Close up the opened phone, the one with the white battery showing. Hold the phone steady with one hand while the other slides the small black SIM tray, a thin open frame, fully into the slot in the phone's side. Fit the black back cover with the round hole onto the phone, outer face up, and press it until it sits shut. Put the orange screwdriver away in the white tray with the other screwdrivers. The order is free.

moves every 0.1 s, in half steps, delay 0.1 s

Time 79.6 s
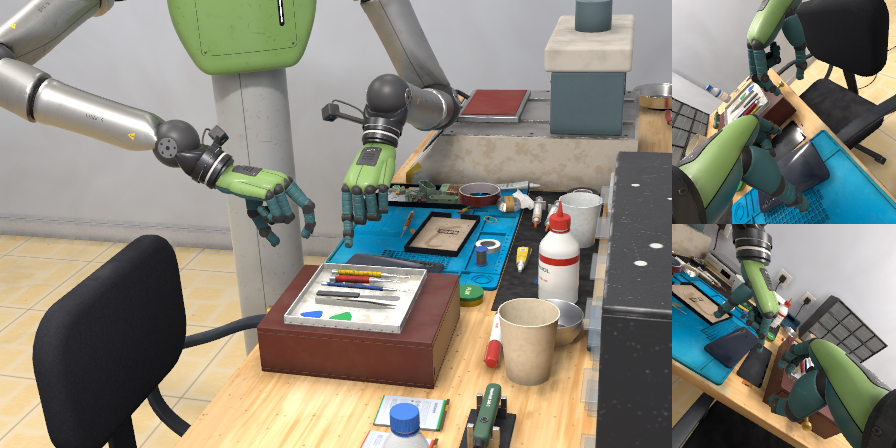C521 R473629574533594491590466474043t517519624i524577625m506576625r490540566l479539560e359564604 L501637594500600500544500590071t515512623i516396624m506456574r490459566l479461559e544614689

Rt541560464i502552478m498561485r493568551l489533544
Rt505564455i501536479m498549480r493600520l485571530
Rt489544467r495579491l484576501
Rt493517485i500507493m499511491r499536482l489546484
Rt497502498i498497503m500502498r500510492
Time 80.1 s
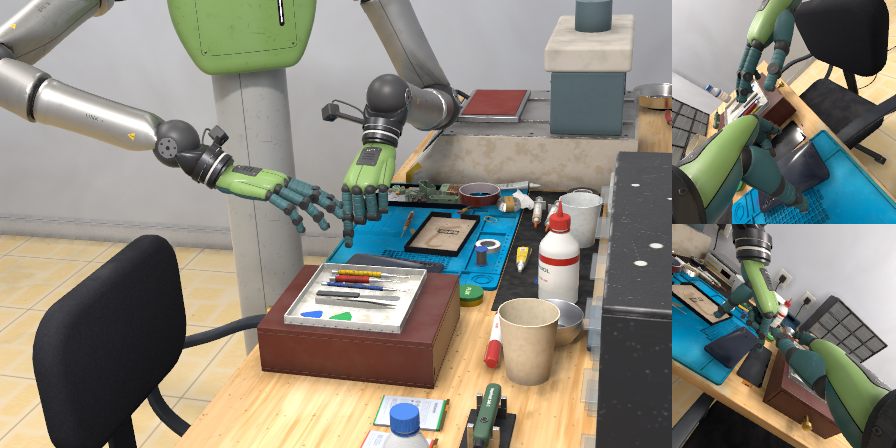C521 R473629574533594491590466474030t564597579i526638603m505645610r483631610l464604600e359564604 L501637594500600500544500590071t515512623i516396624m506456574r490459566l479461559e544614689

Rt499489509i492470521m499467516r501489508l499502498
Rt490476513i491436527m500417508r503443517l502475514
Rt478463510i494425518m501406474r506408490l511434506
Rt467457497i498444503m502435453r506421457l516425475
Rt474469493i501466495m501477465r504462448l511451460
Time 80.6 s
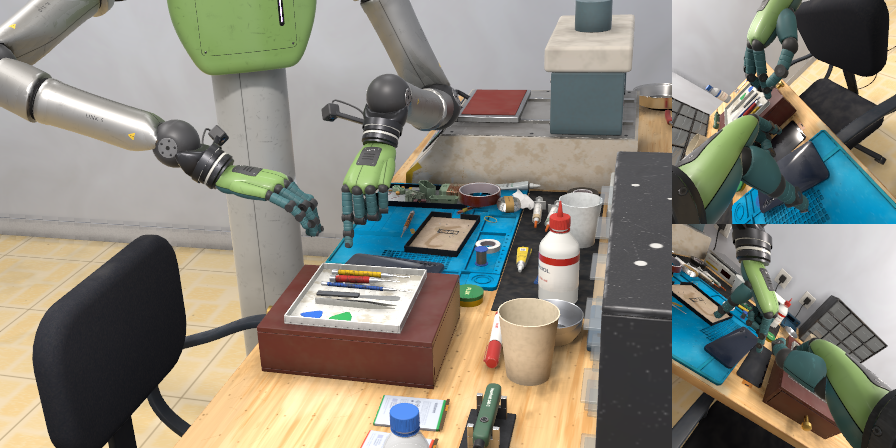C521 R473629574533594491590466474000t549578589i517581629m504566614r486578618l466588603e359564604 L501637594500600500544500590071t515512623i516396624m506456574r490459566l479461559e544614689

Rt484482495m501496487l506486469
Rt494494498i500495499m501499497r500500491l503499490
Ri500499500m501500495r500500498l501500495 Lt500498501i500502501
Rt498498499i500501500m500500495r500500499l501500496 L505498505500492500500t500493501i500507501
Ri500499500 L513498511500480500500t500488501i500512501
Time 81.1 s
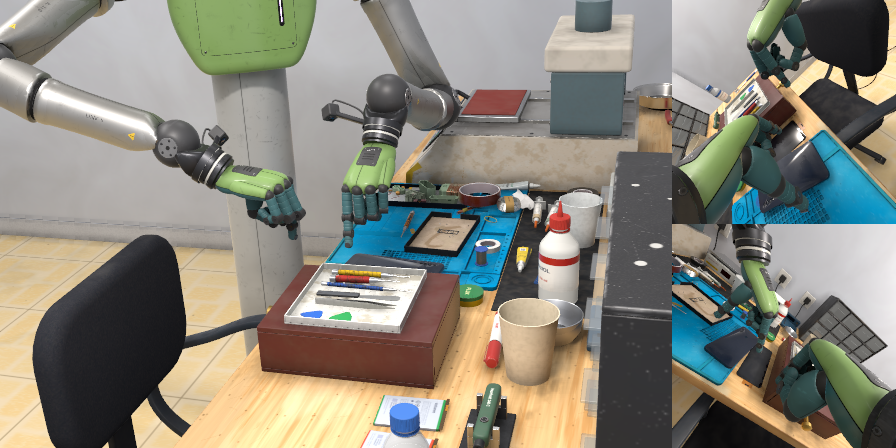C521 R473629574533594491590466474000t523546582i517549625m506543578r490540567l477539563e359564604 L501637594500600500544500590071t515512623i516396624m506456574r490459566l479461559e544614689

Rt498498498i500499500 L523498523500466500500t500486501i499513497
Rt499499499i500499500 L533498533500452500500i499511492e461516549
L536496536500444500500i500512484e452516552
L539496537502440499500t500499497i501511485
L541496537502440499500t500495493i502510491
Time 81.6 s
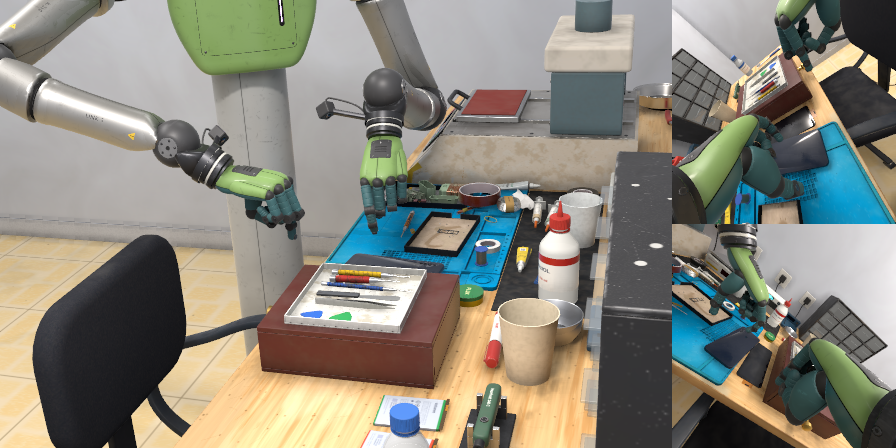C521 R473629574533594491590466474000t521544580i517548625m506544574r490540566l478539560e359564604 L507636599500600500516500599045t515496625i515415620m506456574r490459566l479461559e537617699

L539496537499440498500t501490485i502510497
L536498536499440498500t501490484i501505500
L533500533502442499500t500491488i500505500e470504520
L533502531502440499500t500491495i500503500e496500507
L532504529499440498500t501489499i500503500e501500504
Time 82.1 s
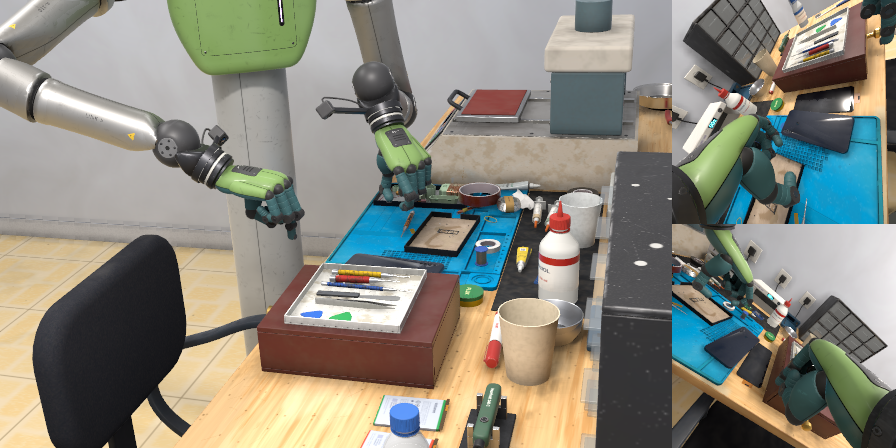C521 R473629574533594491590466474000t521544580i517548625m506544574r490540566l478539560e359564604 L518635609499600500456500590025t516484608i517430608m506456574r490459566l479461559e525619709

L530506527499442498500t500499499i500502499m500500499e494502500
L530508527502442499500t500503500i500501500m501500500e496502493
L530508527502440499500t500499500m500500501e507500486
L528508528500442500500t500498500m500500501e496502486
R512502505499500498500 L528510528500442500500t501495500e472506489
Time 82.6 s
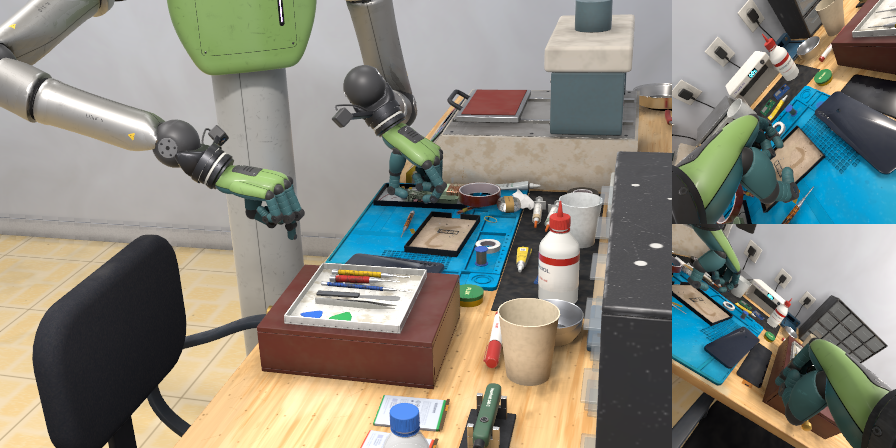C521 R473629574533594491590466474000t521544580i517548625m506544574r490540566l478539560e359564604 L526636616500600500418500558019t516479606i517433607m507456574r490459566l479461559e525619708

R526506512498500494500 L527516526500440500500t500499499i500502499m500500499e457508486
R548512518497500490500 L527522526502440499500t501497499i501504499m500500497r500500498l500500498
R567516526497500488500 L525524524502442499500t500498500i500500501m500500499r500500501l500501500
R575520532497502488500 L523526523502442499500i500501500r500501500l500501500
R576520532495502487500 L522528521500442500500i499498500m500500502r500500501l500500501
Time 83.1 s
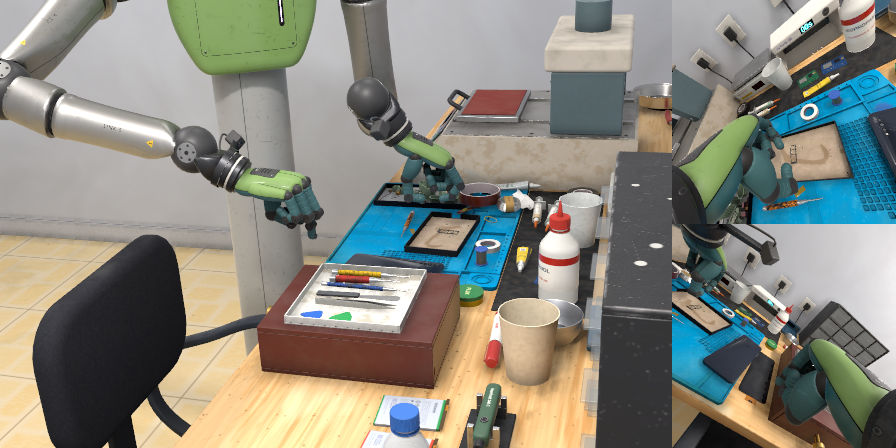C521 R483631577538592489588460475000t521544580i517548625m506544574r490540566l478539560e364574607 L534641624500600500400500501012t517473606i518435607m506457573r490459565l479461558e515621705

R576518530495500487500 L514526515500442500500e438502467
R576518532496500486500 L508526508502444499500e420498455
R572520529496500486500 L501522504502454499500e426494455
R565524526496500486500 L501514502499470498500e455494470
R546530519 Le482498486
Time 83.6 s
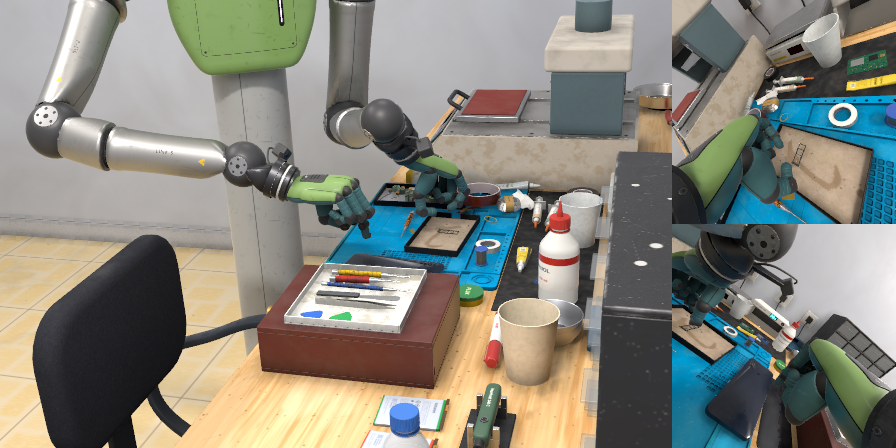C521 R504636585549586486583449476000t521544580i517548625m506544574r490540566l478539560e379594615 L538648627499600500413499451012t517473606i517433607m506457574r490460566l479461559e497621696

R525538510497500497500
R509534502 L500498500500500500500
R502526501 L500500500
R500512500
R498504501
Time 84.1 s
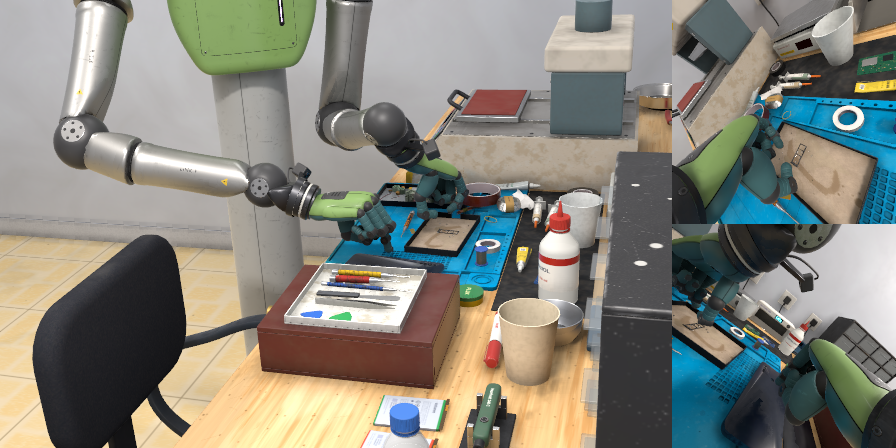C521 R511644588552584485581446477000t521544580i517548625m506544574r490540566l478539560e386600620 L538649627500600500416500446012t517473606i517433607m506457574r490460566l479461559e495621694

hold
hold
R500506500 L499504498500498500500
R500512500 L499510498
R500518500 L501516498500496500500e510502497
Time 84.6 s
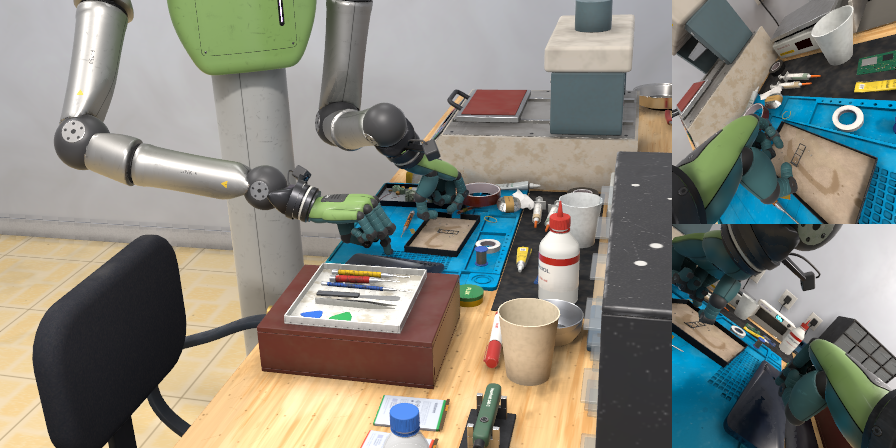C521 R511645588552584485581446477000t521544580i517548625m506544574r490540566l478539560e386600620 L538649627500600500416500446012t517473606i517433607m506457574r490460566l479461559e495621694

R500522500 L501522498500494500500e516502498
R500524500 L501522498500494500500e514502496
R500520500 L499520498500494500500e510502497
R502516499499498498500 L500516500500496500500e510502499
R500518500 L500516500500496500500e511502501
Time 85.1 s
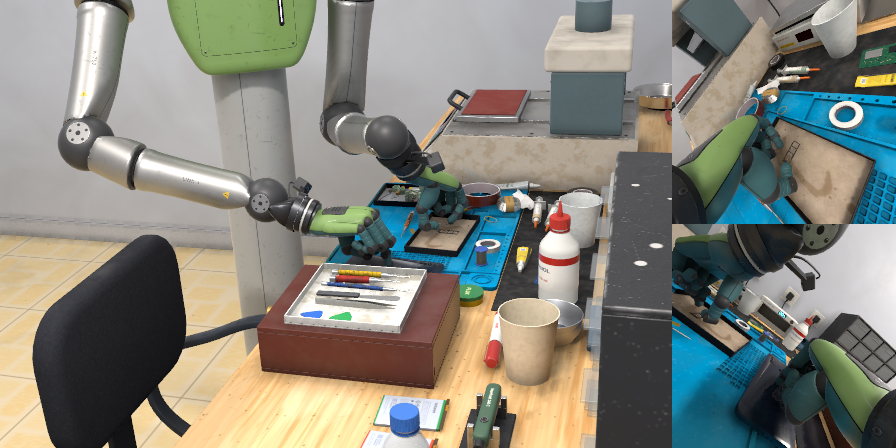C521 R511650588552584485581446477000t521544580i517548625m506544574r490540566l478539560e388601621 L538654626500600500418500442012t517473606i517433607m506457574r490460566l479461559e497621694

R498524501501500502500 L500514500e508502500
R498528501 L502510499500498500500e506500500
R498532501
R500534500 Li500500501
hold
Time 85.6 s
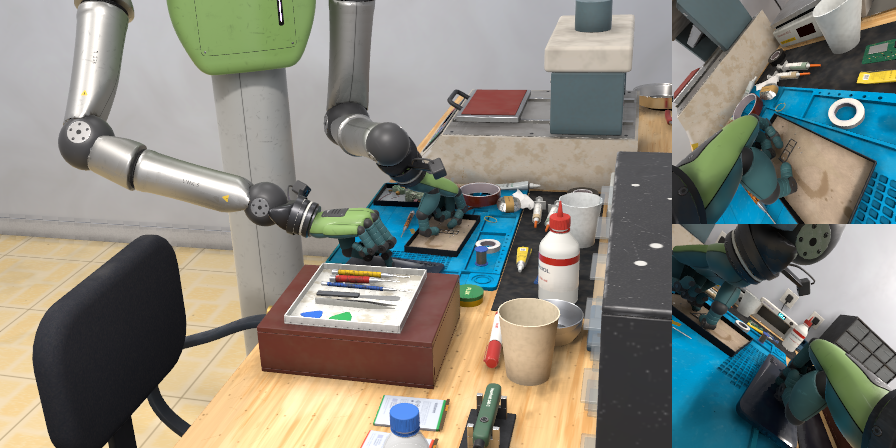C521 R511651588554583485580444478000t521544580i517548625m506544574r490540566l478539560e388600621 L538656626501600500420500440012t517473606i517434607m506457574r490460566l479461559e499621694

Lt501500501
hold
hold
R500528500 Lt500495500i500504501
R500520500
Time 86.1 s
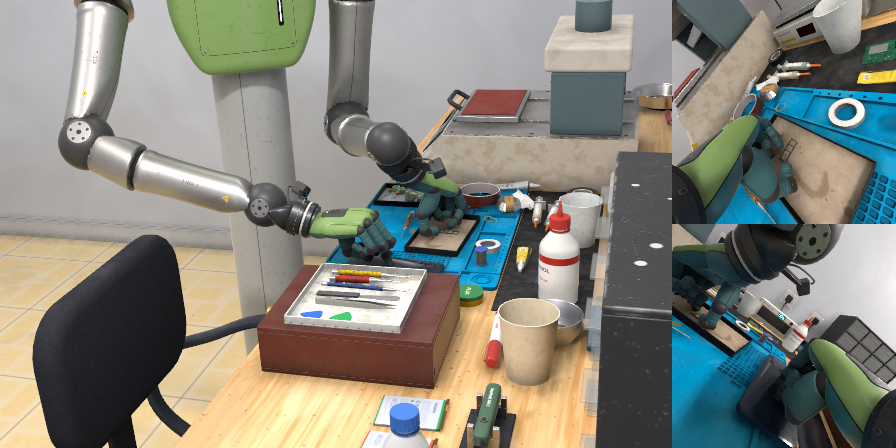C521 R511651588554582485579443478000t521544580i517548625m506544574r490540566l478539560e388600620 L538656626501600500420500440012t517473606i518434607m506457574r490460566l479461559e499621694

R502508499 Li500505500
R503498497 Li501505500
R510492489
R515490479 Lt500499501i500504501
R520492472 Lt500498501i500504501
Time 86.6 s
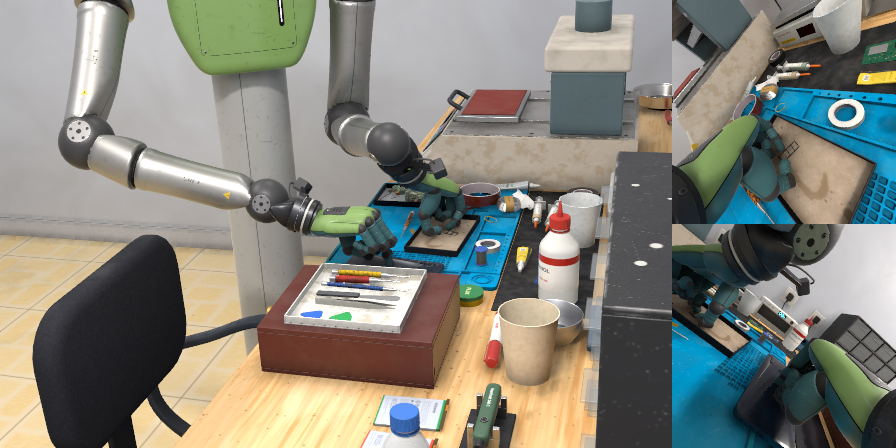C521 R512650587552584485581446477000t521544580i517548624m506544574r490540566l478539560e389600619 L538656626501600500420500440004t517467606i518440607m506457574r490460566l479461559e499621694

R519496470 Lt501501500i500500501
R518502475 Lt501499499i500502499m500500498r500500499l500500499
R513508480 Lt501498498m500500497r500500497l501500497
R508514490 Lt501496499i501503499m500500497
R501516498 Lm500500497r500500497l501499497
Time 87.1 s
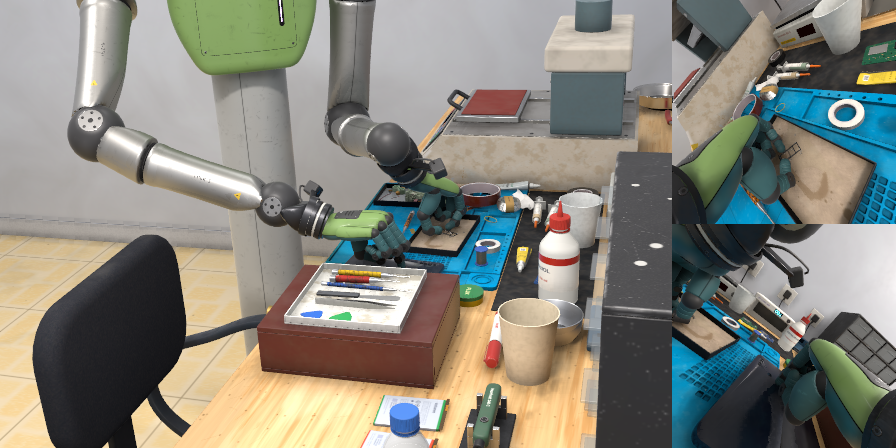C521 R516649581552584485581446477000t521544580i517548624m506544574r490540566l478539560e395595614 L538656626501600500420500440003t517467606i518441607m506457573r490460565l478461559e499621694

R498516501 L498504501501500502500m500500497r500500497
R498518501 Lt500497499i500504499m500500497l500500498
Lm500500497r500500497l500500498
hold
L500506500m500500497r500499498l500499498
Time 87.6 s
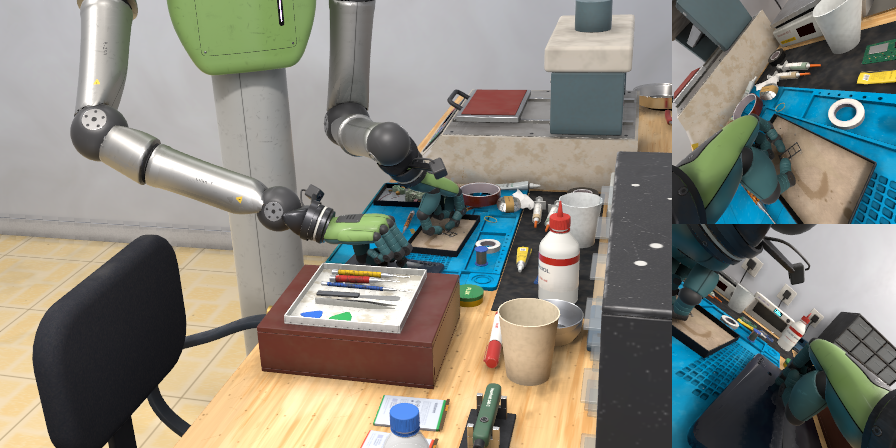C521 R517650580553583485580445478000t521544580i517548625m506544574r490540566l478539560e396595614 L538656626500600500420500440003t518467606i518441607m506456568r490460560l479460554e499621694

hold
hold
Lm500499499r499499499l500499499
hold
hold
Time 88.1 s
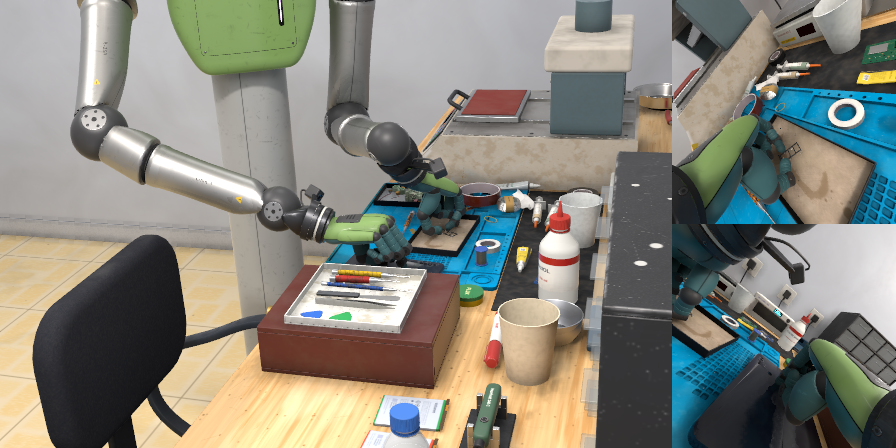C521 R517651580553583485580445478000t521544580i517548625m506544574r490540566l478539560e396595614 L538656626500600500420500440003t518467606i518441607m506456565r490459558l478459552e499621694

hold
hold
L500502500
L500498500500502500500
L500488500500506500500e492500502
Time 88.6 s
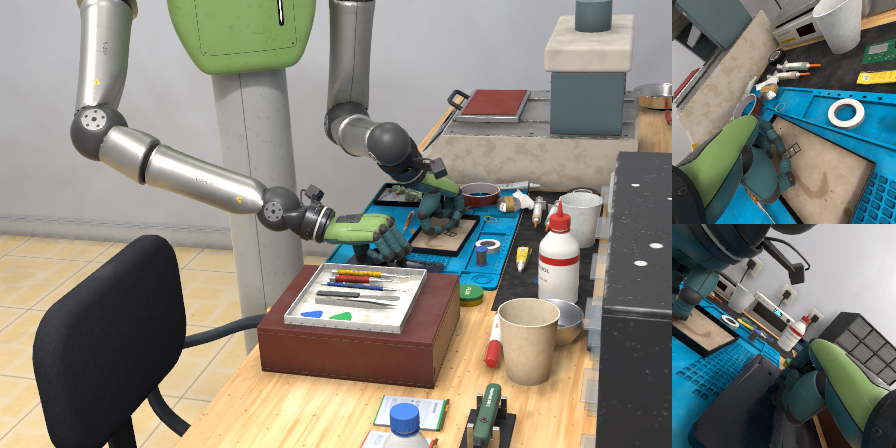C521 R517651580553583485580445478000t521544580i517548625m506544574r490540566l478539560e396595614 L538656626500600500420500440003t518467606i518441607m506455564r490458558l478459552e499621694

Ri499500500 L502478499500510500500e490498501
L499470496500516500500e497500505
L500466492500526500500e515502509
L498474478500536500500e544504511
L494484462500546500500e558504510
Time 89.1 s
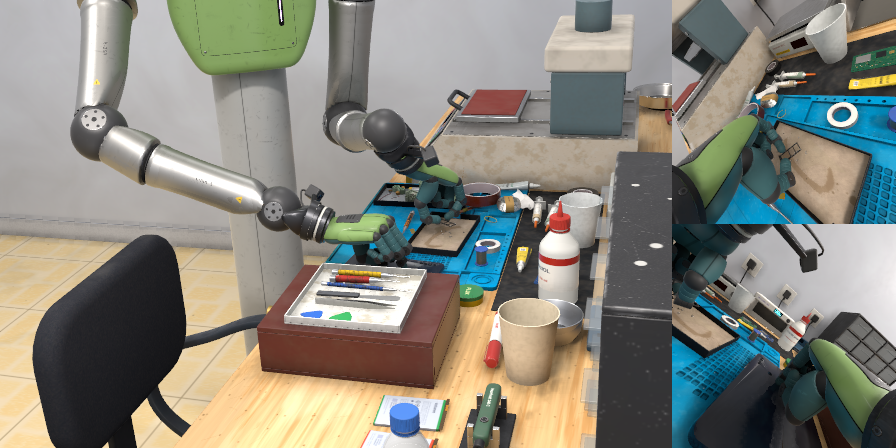C521 R517651580553583485580445478000t521544580i517548625m506544574r490540566l478539560e396595614 L538650626500600500413500450003t518467607i518442608m506455564r490458558l478459552e499621695

L492494453500554500500e553502505
L491498449501558502500e544500503
L490500445501558502500e544500501
L492502444500558500500
L492502446500558500500
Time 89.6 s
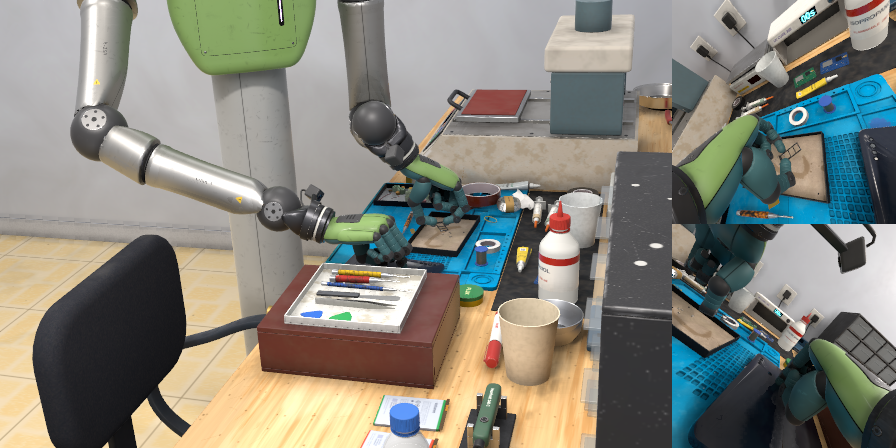C521 R517651580553583485580445478000t521544580i517548625m506544574r490540566l478539560e396595614 L535648613500600500400500498003t518467607i518442608m506455564r490458558l478459552e513622696

L490502447498558501500e559494497
L491502449498554501500e563490494
L493506456498548501500e552490495
L494516470499532502500
L498524484501516502500
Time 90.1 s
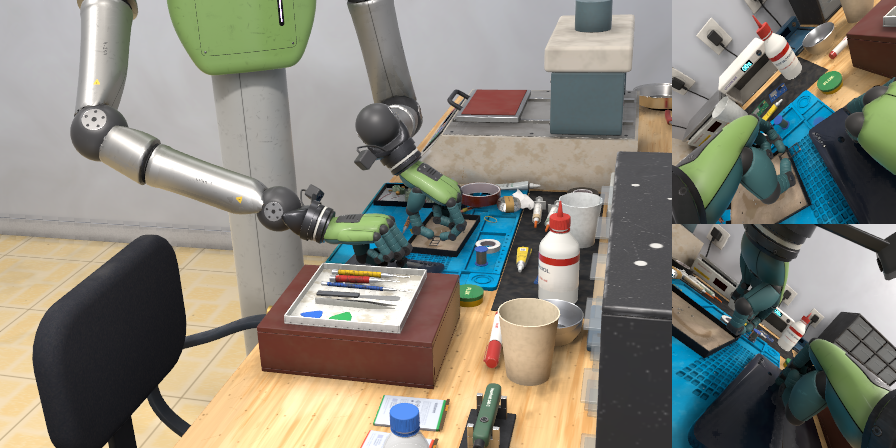C521 R517651580553583485580445478000t521544580i517548625m506544574r490540566l478539560e396595614 L533648601501600500410500544003t518467607i518442608m506455564r490458558l478459552e527620694

L500524494500506500500
L501518498
L502510499
hold
hold
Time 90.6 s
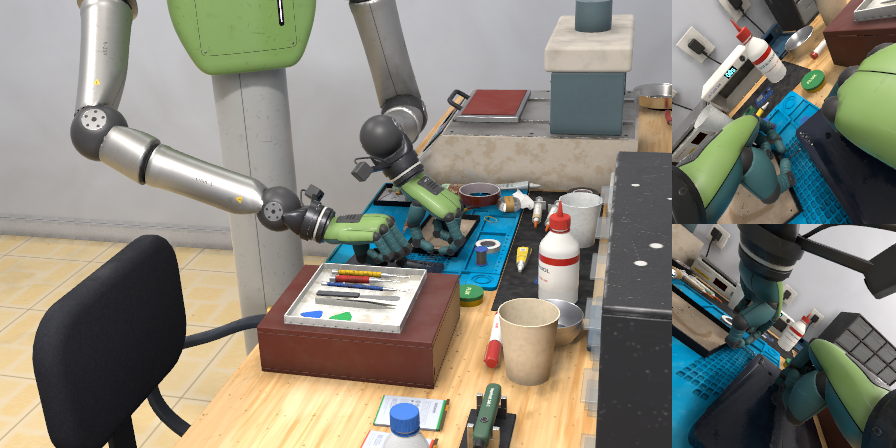C521 R517651580553583485580445478000t521544580i517548625m506544574r490540566l478539560e396595614 L532654598500600500416500554003t518467607i518442608m506455564r490458558l478459552e529620695

L500506500500496500500
L499508498500494500500
L499508496
L499508496500498500500
hold
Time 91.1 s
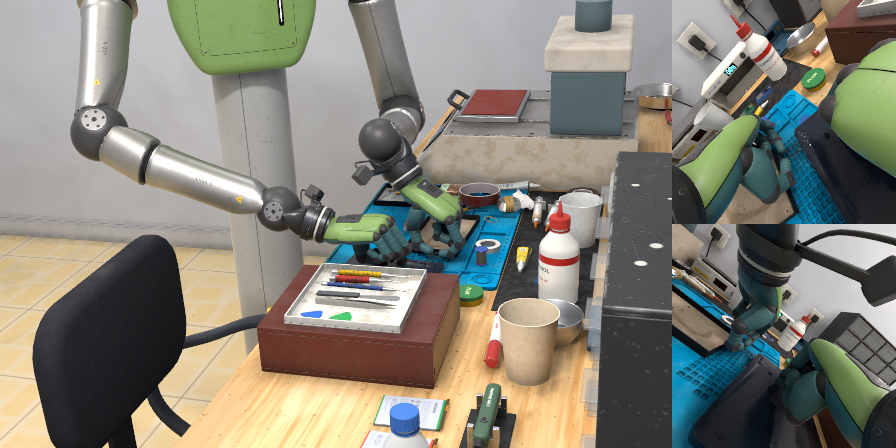C521 R517651580553583485580445478000t521544580i517548625m506544574r490540566l478539560e396595614 L532655598500600500414500552003t518467607i518442608m506455564r490458558l478459552e527620695

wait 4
L501500498
hold
L501500496
L499500496
L499500496
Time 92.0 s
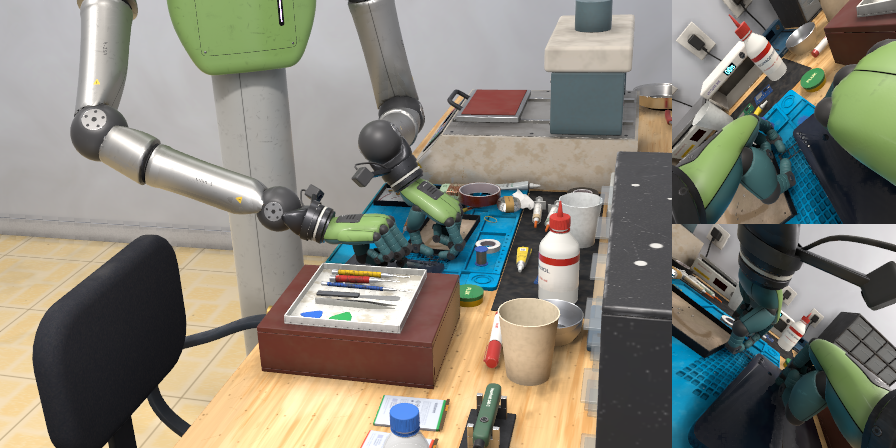C521 R517651580553583485580445478000t521544580i517548625m506544574r490540566l478539560e396595614 L532655597500600500414500551003t518467607i518442608m506455564r490458558l478459552e527620694

L499502496
hold
Ri500499500 L499500498
Lt499497498i501504498
hold
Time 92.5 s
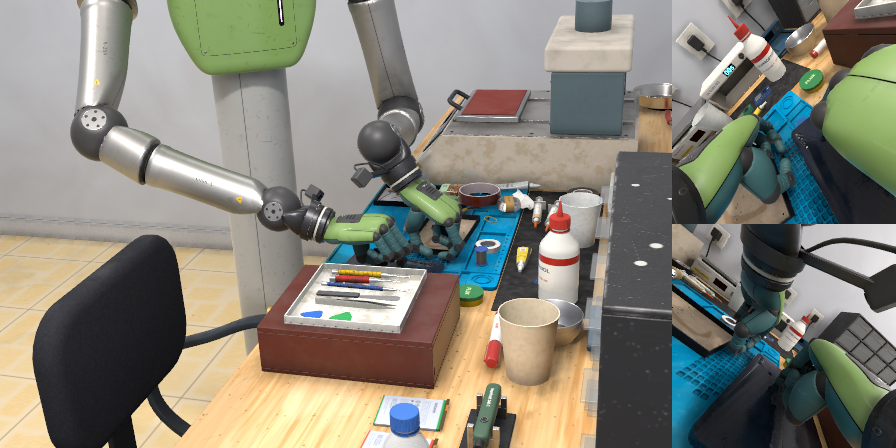C521 R517651580553583485580445478000t521544580i517548625m506544574r490540566l478539560e396595614 L532655596500600500414500551003t518467607i518442608m506455564r490458558l478459552e527620693

hold
L499502498
L499502496
L498502494
L497502495
